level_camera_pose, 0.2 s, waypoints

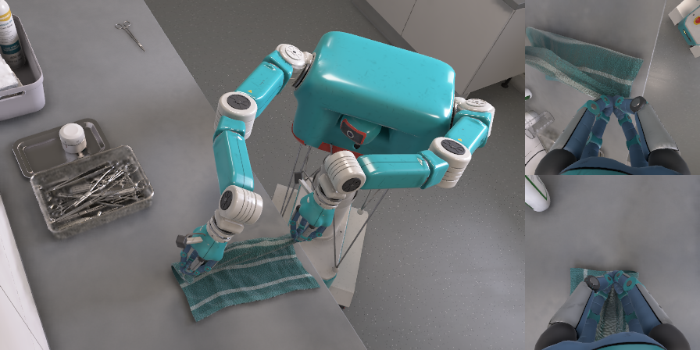R -26 1042 502, -46 84 -27, 14 37 92, 0, tips 0 -3 123, 5 0 126, 0 9 124, -8 0 123. L 223 1016 590, -28 94 -18, 19 24 95, 0, tips 0 8 123, 5 0 125, 0 -6 125, -10 0 123. Camera 2030, 11 80 59, 99 -13 0
R494761375454584473514537592000t500500500i500500500m500500500r500500500 L556754397472594482519524595000t500500500i500500500m500500500r500500500

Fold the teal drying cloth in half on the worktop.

R495764373454584473514538592000t500528476i459500458m500460463r538500464 L557759395474595484519522596000t500472478i462500460m500539459r538500466
